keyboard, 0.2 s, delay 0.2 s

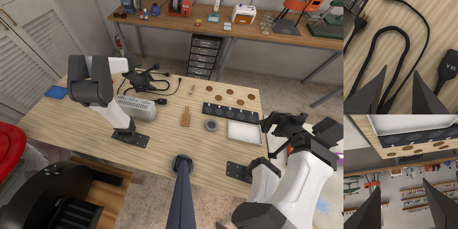R 443 502 252, 8 45 89, -100 2 8, 75. L -106 555 544, 38 87 31, 16 27 -95, 48. Camera 629, 0 86 51, 100 0 0

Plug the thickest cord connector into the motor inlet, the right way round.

L> d5 f2 s5 k4 e2 j6
